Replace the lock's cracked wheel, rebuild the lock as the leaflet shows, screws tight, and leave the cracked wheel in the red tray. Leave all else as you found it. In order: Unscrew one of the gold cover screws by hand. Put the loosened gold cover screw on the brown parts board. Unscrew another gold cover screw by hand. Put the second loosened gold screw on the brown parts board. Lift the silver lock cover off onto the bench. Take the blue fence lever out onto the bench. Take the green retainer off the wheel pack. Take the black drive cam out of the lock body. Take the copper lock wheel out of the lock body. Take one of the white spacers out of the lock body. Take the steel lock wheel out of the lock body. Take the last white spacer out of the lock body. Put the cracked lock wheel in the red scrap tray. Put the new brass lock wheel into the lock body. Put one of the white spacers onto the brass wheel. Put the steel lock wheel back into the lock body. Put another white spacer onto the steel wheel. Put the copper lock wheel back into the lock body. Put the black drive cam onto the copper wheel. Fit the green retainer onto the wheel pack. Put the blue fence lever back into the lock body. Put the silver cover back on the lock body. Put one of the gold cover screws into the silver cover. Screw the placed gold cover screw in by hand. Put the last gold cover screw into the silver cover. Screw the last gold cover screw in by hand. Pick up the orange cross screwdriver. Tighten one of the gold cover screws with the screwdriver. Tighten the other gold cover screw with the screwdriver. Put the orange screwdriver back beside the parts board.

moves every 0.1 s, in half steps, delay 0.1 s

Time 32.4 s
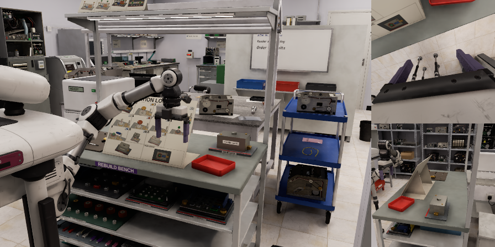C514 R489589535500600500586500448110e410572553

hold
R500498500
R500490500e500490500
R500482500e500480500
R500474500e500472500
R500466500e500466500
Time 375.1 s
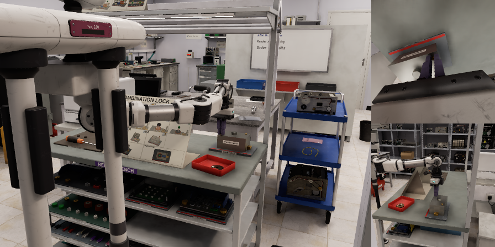C514 R546607615500600501415500553008e512559532

R500500500500598500500e500498504
R500500500500616500500
R500500500500616500500
R500500500500616500500
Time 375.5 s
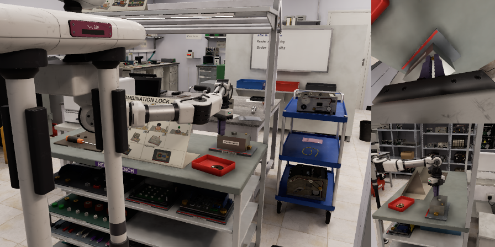C514 R546607615500600500459500591008e512560532

R500498500500616500500e499502502
R499498502501618498500
R499498502501618498500
R499498502501616498500e499502502
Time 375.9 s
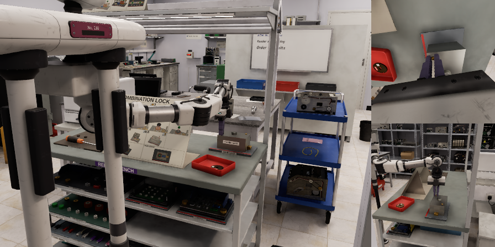C514 R546607615500600500544500590008e512561533

R499498502503616499500
R499498502503616499500
R501498503502616501500e498506504
R501498503503618499500
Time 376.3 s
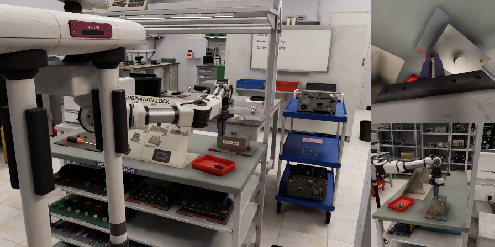C514 R546607615500600500597500523008e512563533

R501498503501618498500
R501498503501616498500e498506504
R501498503503616499500
R501498503503618499500
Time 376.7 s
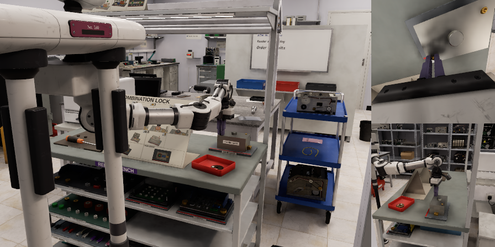C514 R546607615500600499579500439008e512565534

R501498503501618498500e497506501
R501498503501616498500
R501498503501616498500
R502498501501618498500e498510505
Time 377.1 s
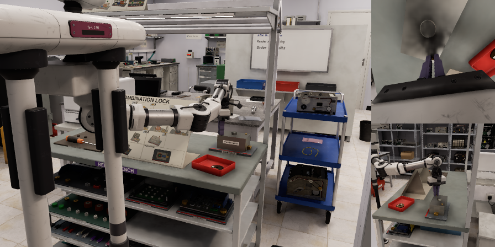C514 R545607615500600499503499400008e511567534

R502498501501618498500
R502498501501616498500e497510503
R502498501501616498500
R502498501501618498500e497510503
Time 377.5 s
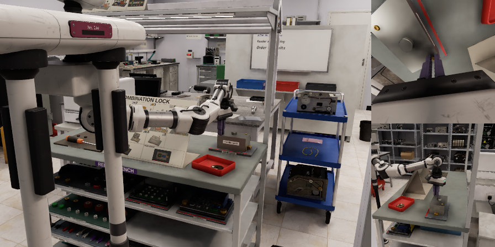C514 R546607615499600499425499434008e510569536

R502498501501610498510
R500498500501566498508
R500498500501514498500
R500498500501454498500
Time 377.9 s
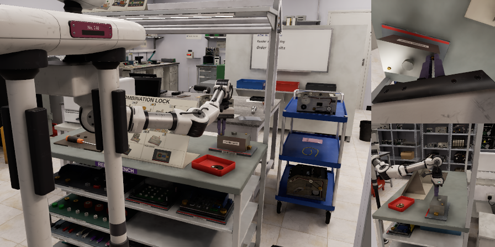C514 R546607615499600500400499501008e509572537

R500500500500408500500e505486494
R500502500499388502500
R500500500499384502500
R500500500500384500500e505486494
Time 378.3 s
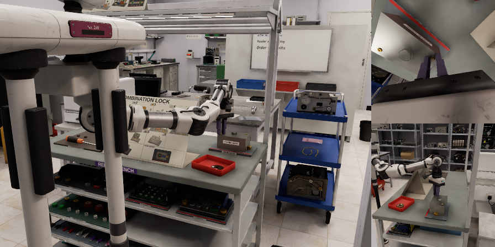C514 R546607615500600500415500447016e510570536

R501500498500384500500
R501500498500382500500
R499500502499382502500e502488496
R499500502497384501500
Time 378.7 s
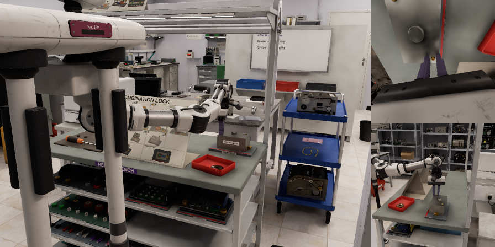C514 R546607615500600500487500401016e511568534

R500500500498384499500
R500500500500384500500e504486495
R501500498499384502500
R501500498499382502500
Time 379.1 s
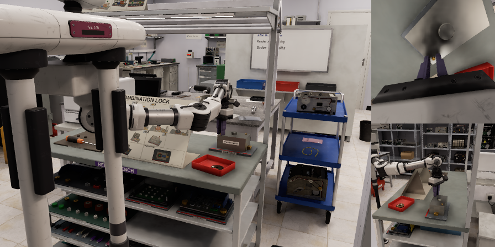C514 R546607615500600500568500427016e512565534

R500500500499382502500
R500500500500384500500e503490499
R500500500500384500500
R500500500500384500500
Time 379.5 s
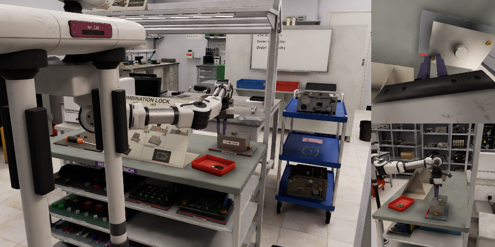C514 R546607615500600500600500507016e512563533

R500500500500384500500e503492499
R500500500498382499500
R500500500498382499500e501488498
R500500500499384502500
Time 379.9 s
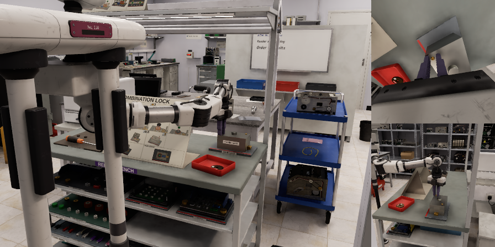C514 R546607615500600500558500582016e512562533

R500500500499384502500
R500500500500384500500e502496496
R500500500500384500500
R500500500500382500500e502492496
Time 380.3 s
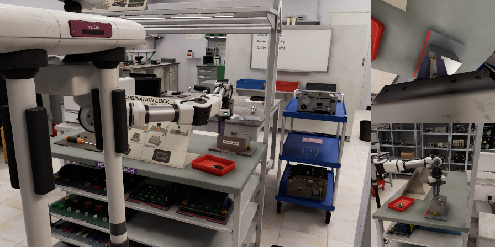C514 R546607615500600500473500596016e512560533

R499500502499390502484
R500500500500434500500
R500500500500478500500
hold
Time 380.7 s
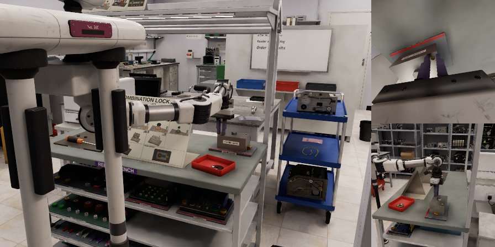C514 R546607615500600500416500554013e512559532

hold
hold
hold
R500500500500550500500
R500500500501598498500e501498498
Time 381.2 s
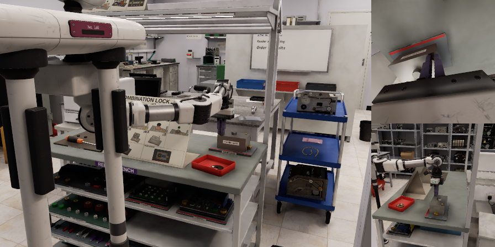C514 R546607615500600500418500557008e512559532

R500500500501614498500
R500500500500616500500
R500500500500618500500
R500500500501618498500e500504500
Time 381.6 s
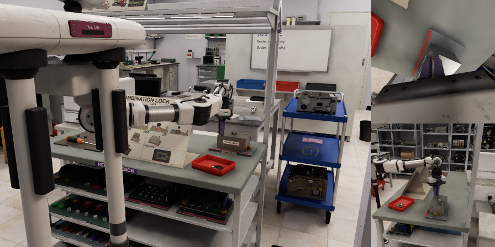C514 R546607615500600500490500600008e512560533

R499500502501616498500
R499500502500616500500
R499500502502618501500e500502500
R499500502503618499500
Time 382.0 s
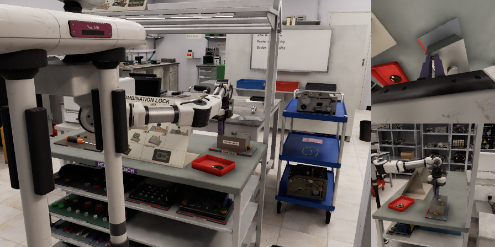C514 R546607615500600499571500571008e512562533

R501500503501616498500
R501500503500616500500
R501500503503618499500e500504500
R501500503503618499500
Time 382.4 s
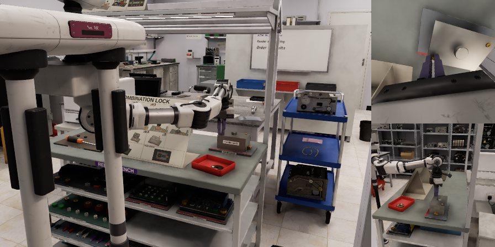C514 R546607615500600499599500490008e512564534

R501500503501616498500
R501498503501616498500e498510505
R501500503503616499500
R501500503503618499500e499508502
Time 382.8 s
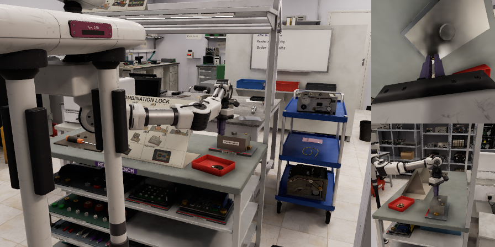C514 R546607615500600499555500417008e511565534

R501500503501618498500
R501498503501616498500
R501498503501616498500e497508503
R502498501503618499500
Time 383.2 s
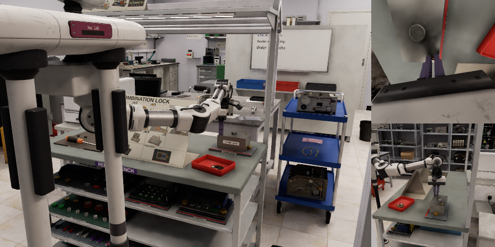C514 R546607615500600499470499404008e511568535

R502498501503618499500e498510499
R502498501501616498500
R501498503501616498500
R501498503501608498510e496510505
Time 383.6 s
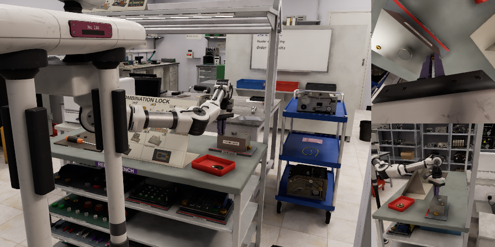C514 R546607615500600500407499462008e510570536

R502498501501568498508
R502498501501516498500
R500498500500456500500
R500500500500410500500
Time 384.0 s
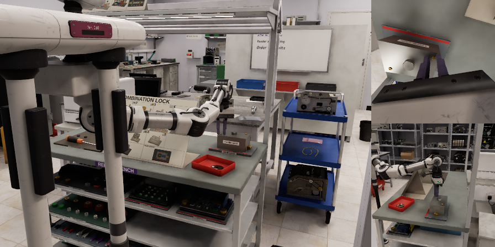C514 R546607615500600500400500496016e510571536

R500500500500390500500e506486492
R500500500500388500500
R500500500499388502500
R500500500499386502500e502488495
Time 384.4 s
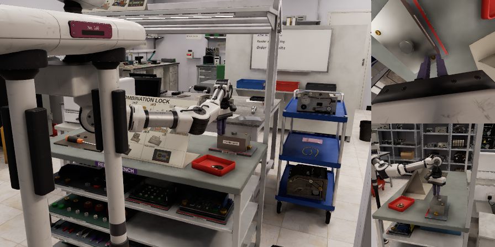C514 R546607615500600500434500425016e511569535

R500500500500386500500
R500500500500388500500e504486495
R500502500497388501500
R500500500497388501500
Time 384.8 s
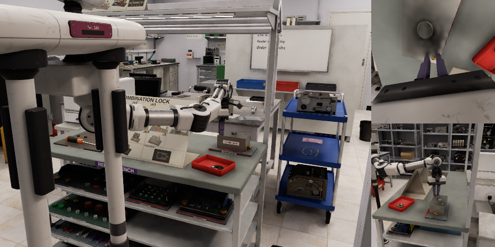C514 R546607615500600500514500401016e511567534

R500500500500386500500e503490497
R500500500500386500500
R500500500499388502500
R500500500499388502500e502488496
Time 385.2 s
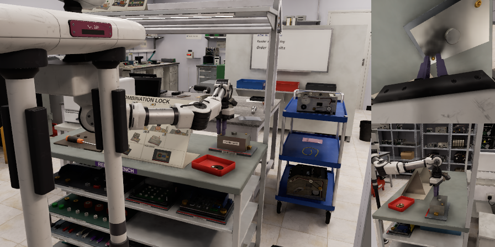C514 R546607615500600500584500446016e512565534

R500500500500388500500
R501500498500388500500
R500500500497386501500e499490497
R500500500498394499484
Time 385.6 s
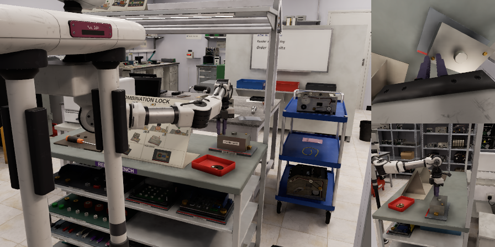C514 R546607615500600500596500528016e512563533

R500500500500436500500
hold
R502500501500498500500
hold
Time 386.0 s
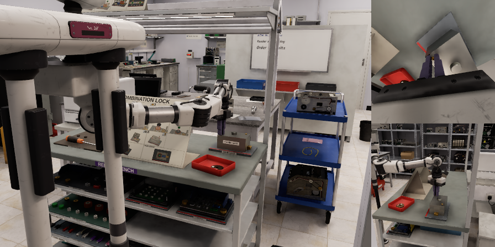C514 R546607615500600500578500563008e512562533

hold
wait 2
R502500501501548498500
R502500501501596498500e499504497
R501500498501612498500
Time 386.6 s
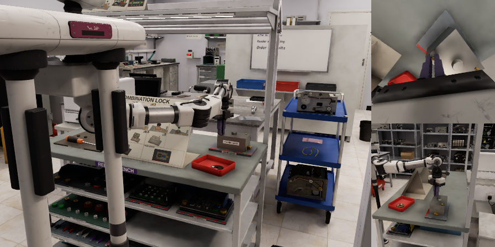C514 R546607615500600500591500542008e512562533

R501500498501612498500
R500500500500614500500e497508501
R500500500502614501500
R500500500501612498500e498508499
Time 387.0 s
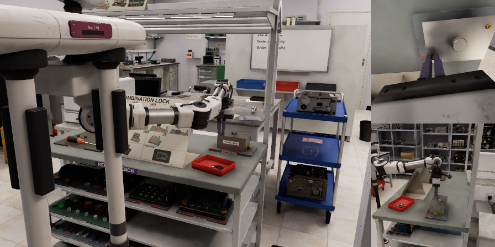C514 R546607615500600500591500459008e512564533

R500498500501612498500
R500498500500614500500e497504501
R500498500502614501500
R500498500503612499500
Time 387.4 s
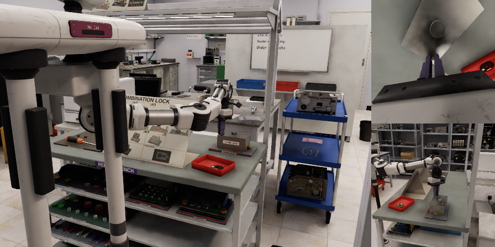C514 R546607615500600499529500404008e511565534

R500498500501612498500e498508504
R500498500500614500500
R500498500501614498500
R500498500501612498500e498508504
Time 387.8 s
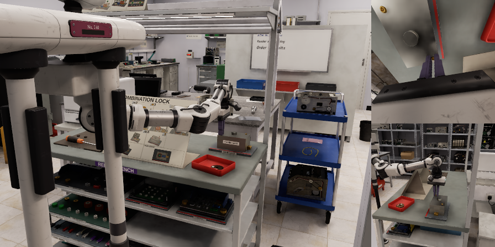C514 R546607615500600500447500415008e511568535

R500498500503612499500
R500498500503614499500
R500498500500606500510e495510506
R502500501500566500500
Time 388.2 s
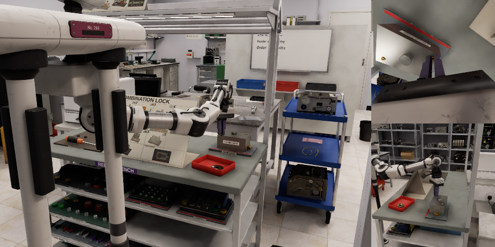C514 R546607615500600500401500484008e510571535

R500500500500524500500
hold
R500500500500500500500
R500500500
hold
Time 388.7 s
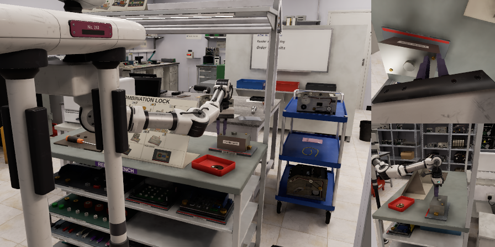C514 R546607615500600500400500504018e510571536

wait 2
R500494500
R500486500
R499472502
R499460502500498500534
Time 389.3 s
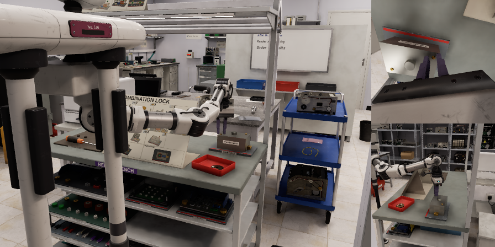C514 R546605615500600500400500503018e510571536

R498448504500488500500
R499442506500472500500
R499436513500444500500e501434513
R496436518498422499500
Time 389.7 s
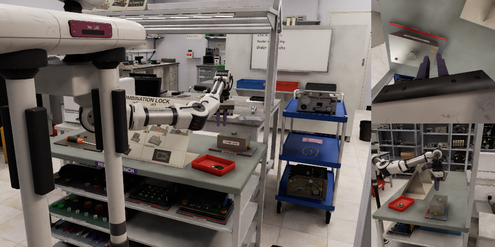C514 R546594616500600500400500493019e510565538

R496446518500424500500
R495462515500434500500e493450510
R496468514500440500500e493452506
R497466512500438500500e490466517
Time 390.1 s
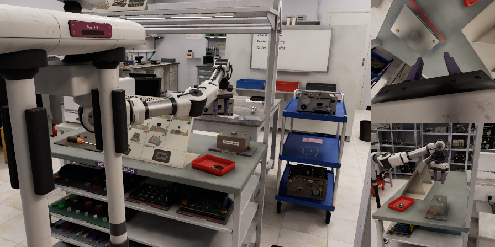C514 R545583619500600500419500442052e508552542

R496464518499426502500e480470524
R497462521499418502500
R495468515500434500500
R496480509501460498500
